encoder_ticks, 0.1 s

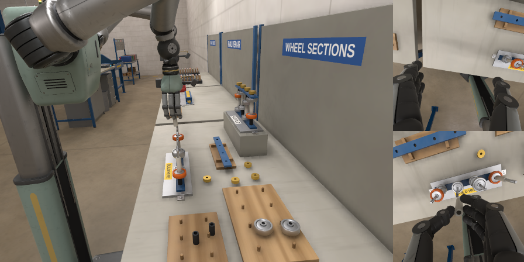R joints 114 15 -108 122 -68 13 -58, 394 -23 231, 1 0 -100, -27 -96 0, 13, tips 0 -15 145, 23 12 146, 0 15 147, -23 14 147. L joints 147 57 -140 125 -75 23 -121, 425 331 301, 1 0 -100, 0 -100 0, 126, tips 0 76 145, 23 -74 147, 0 -74 147, -23 -74 147. Torso joints 847. Base. Camera 332 -915 488, 15 93 -35, 98 -17 -5
3348,2217,821,3432,1272,2201,1385,13,0,-15,145,23,12,146,0,15,147,-23,14,147,3720,2693,453,3476,1200,2306,671,126,0,76,145,23,-74,147,0,-74,147,-23,-74,147,847,0,0,2048

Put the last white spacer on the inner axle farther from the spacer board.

3335,2216,814,3429,1280,2182,1382,10,0,-14,145,23,12,146,0,14,146,-23,13,146,3720,2692,453,3475,1200,2306,670,126,0,76,145,23,-74,147,0,-74,147,-23,-74,147,847,0,0,2048
